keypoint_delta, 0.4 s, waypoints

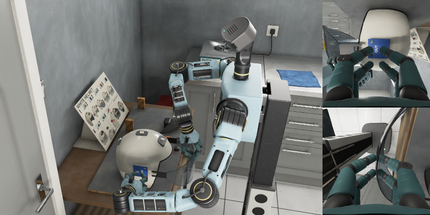R 156 1011 1253, 26 97 -5, -94 26 20, 0, tips 19 -6 130, 19 9 130, -19 8 130, -19 -7 130. L -90 1032 1117, 21 34 92, -98 0 22, 11, tips 19 14 131, 19 -14 131, -19 -14 131, -19 14 131. Base. Camera 1189, 0 52 85, 100 -1 0

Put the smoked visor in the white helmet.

R501501505497502503496501502t500514493i500475485m500474484r500524485 L500500500496500501505500499t500500499i500500500m500500501r500501500 B500500500
